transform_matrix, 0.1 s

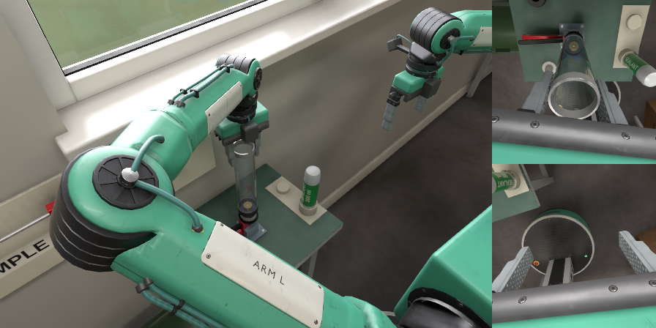R 431 -211 341, 0 1 -100, 0 -100 -1, 110. L 568 169 319, 1 -1 -100, -6 -100 1, 52. Base. Camera 98 443 844, 60 -36 -71, -55 -83 -5
right matrix: 1.000 -0.001 0.002 0.431 -0.001 -1.000 0.007 -0.211 0.002 -0.007 -1.000 0.341; gripper: 0.110
left matrix: 0.998 -0.060 0.005 0.568 -0.060 -0.998 -0.005 0.169 0.005 0.005 -1.000 0.319; gripper: 0.052
base: 0.000 0.000 0.000

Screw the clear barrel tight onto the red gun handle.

right matrix: 1.000 -0.001 0.001 0.431 -0.001 -1.000 0.007 -0.211 0.001 -0.007 -1.000 0.341
left matrix: 0.998 -0.060 0.005 0.568 -0.060 -0.998 -0.005 0.168 0.006 0.005 -1.000 0.317; gripper: 0.044
